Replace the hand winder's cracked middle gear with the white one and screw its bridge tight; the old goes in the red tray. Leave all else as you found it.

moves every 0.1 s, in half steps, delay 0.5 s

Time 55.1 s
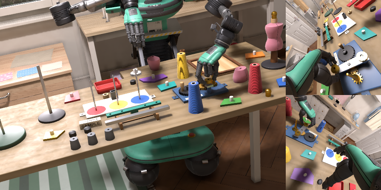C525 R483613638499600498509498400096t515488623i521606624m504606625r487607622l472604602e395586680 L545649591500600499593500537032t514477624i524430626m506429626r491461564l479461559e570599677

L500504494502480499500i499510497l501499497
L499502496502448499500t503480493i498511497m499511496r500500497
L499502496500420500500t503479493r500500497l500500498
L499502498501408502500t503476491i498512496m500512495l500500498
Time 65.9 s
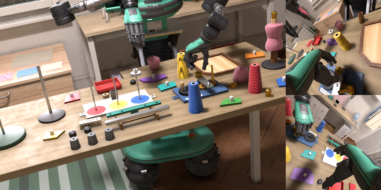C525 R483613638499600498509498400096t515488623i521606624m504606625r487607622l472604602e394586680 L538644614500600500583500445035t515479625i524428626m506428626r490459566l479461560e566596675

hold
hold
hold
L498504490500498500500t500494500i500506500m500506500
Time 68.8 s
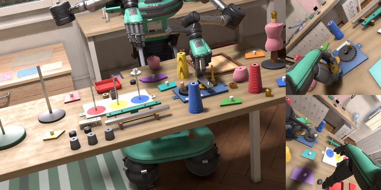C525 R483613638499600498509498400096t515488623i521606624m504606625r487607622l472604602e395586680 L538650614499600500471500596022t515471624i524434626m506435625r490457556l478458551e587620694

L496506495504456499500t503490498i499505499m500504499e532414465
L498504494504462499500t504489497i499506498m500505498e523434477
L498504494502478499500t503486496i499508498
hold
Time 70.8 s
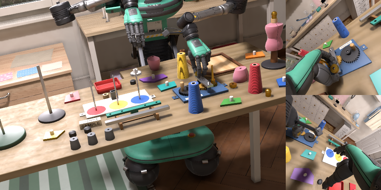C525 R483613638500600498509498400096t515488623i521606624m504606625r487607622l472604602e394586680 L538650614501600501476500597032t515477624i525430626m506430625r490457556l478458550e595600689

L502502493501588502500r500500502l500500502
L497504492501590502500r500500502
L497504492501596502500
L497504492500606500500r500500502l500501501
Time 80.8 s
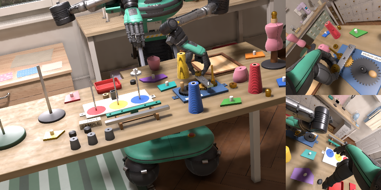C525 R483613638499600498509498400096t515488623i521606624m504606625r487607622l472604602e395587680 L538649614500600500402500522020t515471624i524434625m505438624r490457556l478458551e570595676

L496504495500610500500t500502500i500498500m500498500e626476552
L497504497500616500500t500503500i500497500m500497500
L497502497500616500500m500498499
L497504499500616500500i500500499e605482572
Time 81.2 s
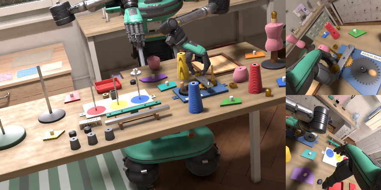C525 R483613638499600498509498400096t515488623i521606624m504606625r487607622l472604602e394586680 L538649614500600500403500526022t515472624i523433625m505437624r490457556l478458551e571595676

L499504496500608500500i500501500
L499504496501600502500e567476556
L500502494501592502500
L500502494499584503500m500501500
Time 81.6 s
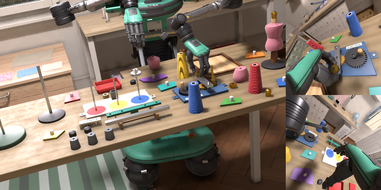C525 R483613638499600498509498400096t515488623i521606624m504606625r487607622l472604602e394586680 L538649614500600500446500584027t515474624i523431625m505433625r490457556l478458551e589592683

L500502494501580502500t500501500m500500501r500501501l500501501
L502504493501580502500m501499501r500500503l500500502
L500504494501584502500l500500502
L500504494500588500500i500499500m501499500r500500503l500500503
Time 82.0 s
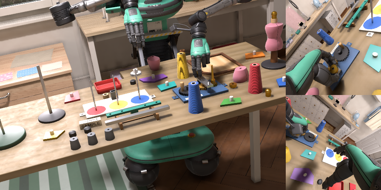C525 R483613638499600498509498400096t515488623i521606624m504606625r487607622l472604602e394586680 L538650614501600501524499597030t514476624i523430625m505431624r490457556l478458551e602588691

L500504494500596500500m500499500r500502506l501502505
L498504494500608500500m500499500r500503504l501501503
L495504493498610501500r500502503
L496506489498602501500m500499500r500501503l500500502
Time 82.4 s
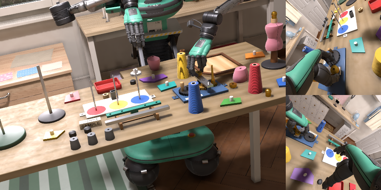C525 R483613638499600498509498400096t515488623i521606624m504606625r487607622l472604602e394586680 L538649614501600500576499565030t514476624i523431625m505431625r490457557l478459552e602589692

L497506486500582500500r500500502
L498504488501546497500r500500502
hold
Ll501501501
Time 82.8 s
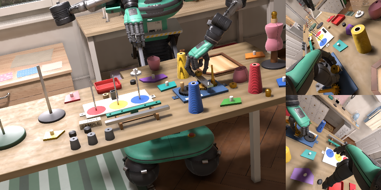C525 R483613638499600498509498400096t515488623i521606624m504606625r487607622l472604602e395586680 L539650614501600500600499500031t514476624i524430625m506430625r490459563l478460557e589594684

hold
hold
Li500501500m500501500
L498506488500498500500t501497500i500504500m500504500
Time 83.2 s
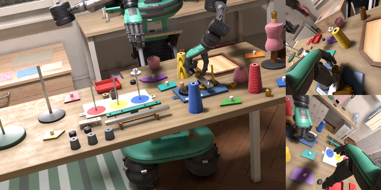C525 R483613638499600498509498400096t515488623i521606624m504606625r487607622l472604602e395586680 L538650613499600500584501446032t514476624i524430625m506429625r490460565l478460559e566593674

L500506487500496500500
L500504489500496500500t501497500i500504500m500504500
L498504490500494500500t500497500i500503500m500503500
L498504490500486500500e566500518
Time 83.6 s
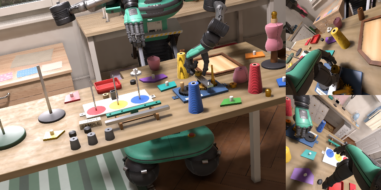C525 R483613638499600498509498400096t515488623i521606624m504606625r487607622l472604602e395586680 L538650613500600500584500445032t514476624i524430625m506429625r490460566l479461560e566592674

L498504494502452499500t500496499i500503499e614504539
L499502498502416499500t502484496i499508498m500506498r500500497l500500498
L500502500501394502500t504473491i498513496m500511495
L500502500501386502500t505472489i498514495m500512494r500500497l501500497e640494585
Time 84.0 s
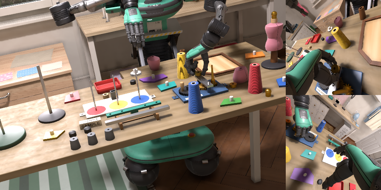C525 R483613638499600498509498400096t515488623i521606624m504606625r487607622l472604602e394586680 L538650613500600499585499447026t515474624i524433625m506433625r490460566l479461560e567592674

L496502501501394502500t506471489i498516494m499514494r500500497l501499497
L494502502501408502500t506473490i498517495r500500497
L494502500501416502500t507474490i497516495m499513495r500500497l501500498
L494502500500418500500t507477492i497514496m500511496r500500497l500500498
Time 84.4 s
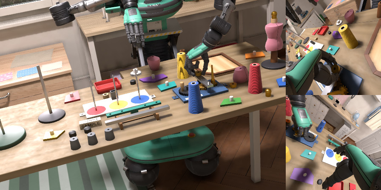C525 R483613638500600498509498400096t515488623i521606624m504606625r487607622l472604602e394586680 L538650613502600500598498478022t513473624i524435625m506436625r490460566l479461559e582593680

L494502500500420500500t507481494i498511497m501508497l500500498
L494502500500418500500t506486496i499509498m501506498r500499497l500500498
L493504498500412500500t506489497i499508498m500505498l500499498
L491504499499406498500t505493499i499506499m500503499
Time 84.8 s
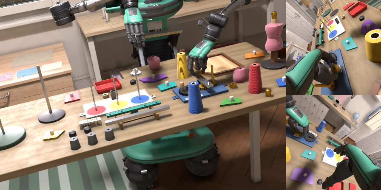C525 R483613638499600498509499400096t515488623i521606624m504606625r487607622l472604602e394586680 L539650613501600500585499552019t512470623i524436625m505437624r490460561l479460555e600591691

L491504499499398498500t505495499i499505498m500502499r500499499
L492504496500388500500i499506498m500503499r500498500l500499500e462510471
L492504495502384499500t505494499
L492504495501384497500t505489497i499508498m500505498
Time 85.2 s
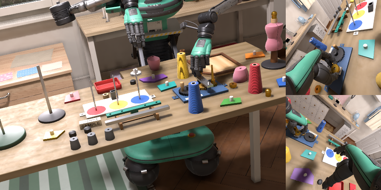C525 R483613638499600498509499400096t515488623i521606624m504606625r487607622l472604602e394586680 L539650613500600501541499591020t513471624i524435626m506436625r490460558l479460553e603588693

L493504492501384497500t505481495i498511497m500508497e430516466
L493504492501384497500t506478493i498513496m500509496r499499499e428510471
L493504492501416497500t506478493i498513496m500509497l500500499e456502484
L493504492501464497500t506479493
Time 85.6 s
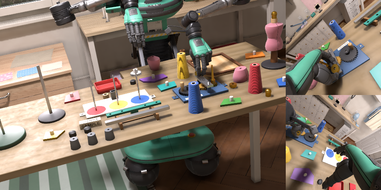C525 R483613638499600498509498400096t515488623i521606624m504606625r487607622l472604602e395586680 L539649614499600500467500594022t514472624i524434625m506436625r490459557l478459552e595591686

Lt506481494i498512496m500508497r500500499
Lt505483495i498511497m500507497
Lt504485496i499509498m500506498
L494504489500504500500t502493498i500504499m500503499
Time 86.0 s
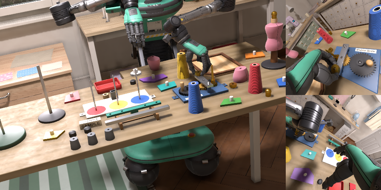C525 R483613639499600498509498400096t515488623i521606624m504606625r487607622l472604602e395586680 L538649614499600500407499537020t514471624i524435625m506437624r490457557l478458552e575594677

L494504489500510500500t499500500i501500500m500499500
L497504491500542500500t500501500i500499500
L497504491500586500500t500502500i500499500m500499500e607480536
L496504495500610500500t501502500i499498500m500499500e625474550
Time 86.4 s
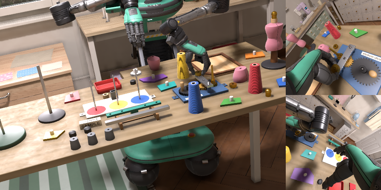C525 R483613638499600498509498400096t515488623i521606624m504606625r487607622l472604602e394586680 L538649614500600500402500522020t515471624i523435625m506437625r490457556l478458551e570594676

L497502499500616500500t500503500i500496500m500497500
L497502497500616500500t500503500m500497500
L497504497500616500500m500498499e605482572
L497504497501608502500m500498500r500500503l500501501
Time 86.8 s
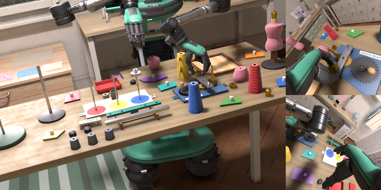C525 R483613638499600498509498400096t515488623i521606624m504606625r487607622l472604602e394586680 L538649614500600500406500535024t514472624i524433626m506435625r490457556l478458551e574593676

L499502496501600502500r500501504l501502505e570478557
L500502494499592503500r500501503
L500502494499584503500r500503504
L500502494501578502500r500502504
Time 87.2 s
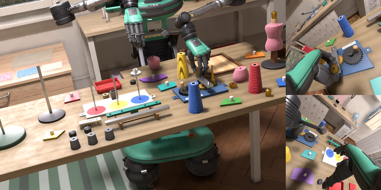C525 R483613638499600498509498400096t515488623i521606624m504606625r487607622l472604602e394586680 L538649614501600500464500593030t515476624i524430626m506432625r490457556l478458551e593590685

L502502493501578502500l500500502
L499502492501580502500r500500502
L497504492500582500500r500500502e489538500
L498504494500590500500m500499500r500500502l501500502e474536488
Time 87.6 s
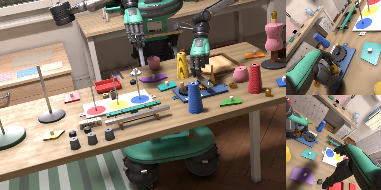C525 R483613638499600498509498400096t515488623i521606624m504606625r487607622l472604602e394587680 L538650614501600500538499592032t515477624i524429626m506430625r490458559l478460555e603586692

L501506496500604500500r500500502
L499506492498610501500
L496506489498606501500l500500501
L495506487500592500500
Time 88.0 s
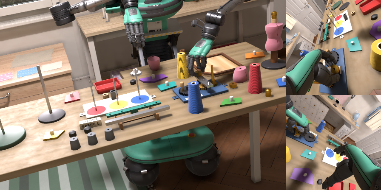C525 R483613638499600498509498400096t515488623i521606624m504606625r487607622l472604602e394586680 L538649614501600500583499556032t515477624i524429626m506430625r490460563l478461557e601589691

L498504488499556498500e442478474
L498504490501522496500
hold
hold
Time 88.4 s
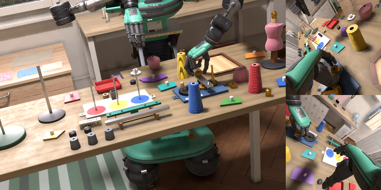C525 R483613638499600498509498400096t515488623i521606624m504606625r487607622l472604602e394586680 L538649613500600500599500486033t515477624i524429626m506429625r490460566l479461559e585595681

hold
L497504486500500500500
Lt500496500i500506499m500505500
L500504487500498500500
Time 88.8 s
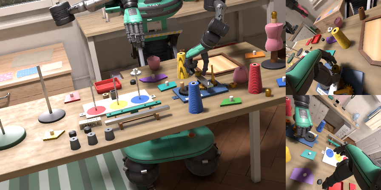C525 R483613638500600498509498400096t515488623i521606624m504606625r487607622l472604602e394586680 L538649613500600500584500445033t515477624i524429626m506429625r490460566l478461559e566591674

L500506489500496500500t500496500i500506500m500505500
L500506489500496500500t500496500m500503500
L500506489502494499500t501491498i499504499m500504498r500500499l501500499
L498506490502492499500t503480493i498510496m500509496r500500497l501500497
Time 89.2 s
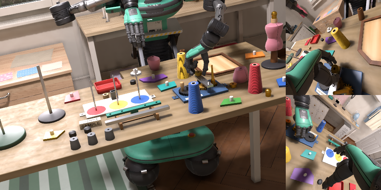C525 R483613638499600498509498400096t515488623i521606624m504606625r487607622l472604602e394586680 L538649613500600500583500445033t515477624i524429626m506429625r490460566l478461559e565591674

L499504492500470500500t504472490i498514495m499512495
L499502496500432500500t504477492i498512496m499509496r500500497
L499502498500404500500t504477492r500500497l501500498
L499502498500390500500m500508497l501500498e647498582
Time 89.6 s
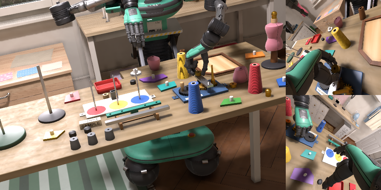C525 R483613638499600498509498400096t515488623i521606624m504606625r487607622l472604602e394586680 L538649613500600499584500446024t514473624i524434626m506434625r490460566l478461559e567592674

L497502499501390502500t505475491i498513496m500509497r500500497l500500498
L496502499501402502500t504477492r500500497l500500498
L496502499501412502500t504478492i498512496m500508496l500500498e569470556
L493502498501418502500t504480494i498511497m500507497r500499498l500499498
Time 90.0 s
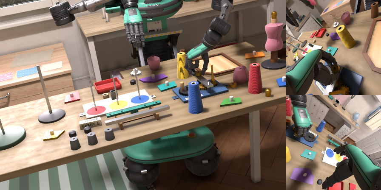C525 R483613638500600498509498400096t515488623i521606624m504606625r487607622l472604602e394586680 L538650613501600500595499470020t514471624i524435625m506437624r490460563l479461557e579593678

L493502498500420500500t505483494i498510497m500506497r500499498l500499498
L493502498500420500500t505484495i499509497m501506498e529494528
L495502498500416500500r500499499l500499499
L494502496501408497500t505483495i499510497
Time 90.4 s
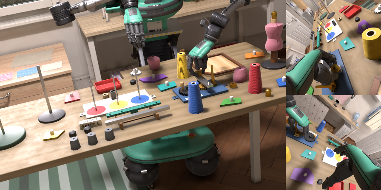C525 R483613638499600498509498400096t515488623i521606624m504606625r487607622l472604602e394586680 L539650613501600500589499546020t513470624i524435625m505437624r490460560l479460554e599592690

L492504496501402497500t506479493i498512496m500509496r499498499l500499499
L492504496499394498500e470506477
L493504494499386498500t506476492i498515496m499512496
L493502492501384497500t506474491i498516495
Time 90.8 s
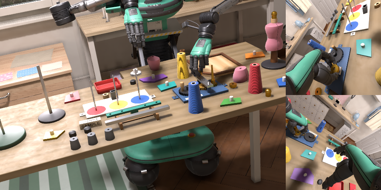C525 R483613638499600498509499400096t515488623i521606624m504606625r487607622l472604602e394586680 L539649614500600500548500588020t513470623i523435625m505436624r490460557l478459552e603587693

L493502492501384497500r500499500e431514463
L495504491503382497500t506476492i498513496m500510497e427512469
L495504491503396497500t506481494i498511497m500508497e437512478
L495504491501440497500t507484495i498509497m500506498
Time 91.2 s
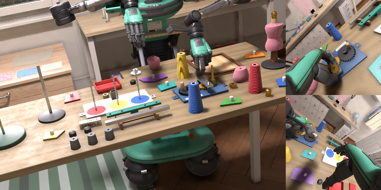C525 R483613638499600498509498400096t515488623i521606624m504606625r487607622l472604602e395586680 L539649614499600500478500597020t513470623i524435625m506436624r490458556l478458551e597590688

Lt506488497i498507498m500504499
Lt506490498i499506498m500503499
Lt505491498i499506499
Lt503494498i500504499m500502499
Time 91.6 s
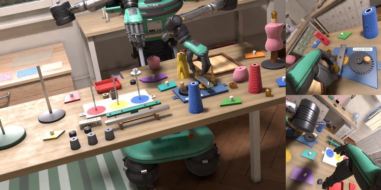C525 R483613638499600498509498400096t515488623i521606624m504606625r487607622l472604602e395586680 L538649614499600500412499547019t512471624i524436625m506437625r490457556l478458551e577593678

L495504491502506499500t501498500i500501500m500501500
L495504491502524499500t500501500i500499500m500499500
L495504493500566500500t500501500i500499500m500499500
L496504495500600500500t500502500i500498500m500498500e620480543
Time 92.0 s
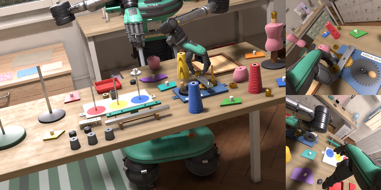C525 R483613638499600498509498400096t515488623i521606624m504606625r487607622l472604602e394586680 L538649614500600499402500522021t514472624i524435625m506436625r490457556l478458551e570594676

L497504497499614498500t500502500i500498500m500498500
L497502497500616500500t500504500i500496500m500496500
L497502499502616499500i500498500e612478572
L499502498500614500500r500501502l500501502
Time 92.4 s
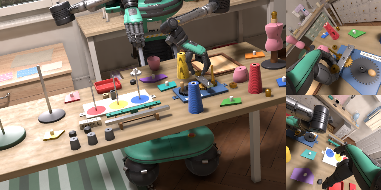C525 R483613638499600498509498400096t515488623i521606624m504606625r487607622l472604602e394586680 L538649614500600500404500529023t513473624i524434626m506435625r490457556l478458551e572594676

L499502496500606500500t501501500m501499500r500503504l500501503
L499506496501598502500t501500500i500499500r500502507l501502506e559478551
L500504494499588503500t501500500l500501504
L499502492499580503500r500500504l500500502
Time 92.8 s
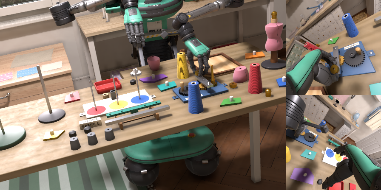C525 R483613638500600498509498400096t515488623i521606624m504606625r487607622l472604602e394586680 L538649613500600500454500589029t513475624i524431626m505432625r490457556l478458551e591591684

L499502492501578502500r500500502l500500502
L500502494500580500500r500500502
L500502494500584500500r500500502
L498504494500588500500l501500502e479544490
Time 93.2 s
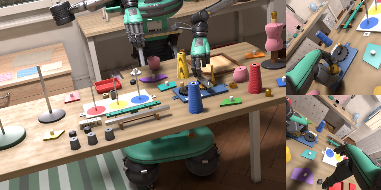C525 R483613638499600498509498400096t515488623i521606624m504606625r487607622l472604602e394586680 L538649614501600501531499595033t514478624i524430626m506430625r490459560l478460554e602587692

L498504494500600500500
L500506494500610500500
L497504491499608503500l500501501
L495506487500600500500
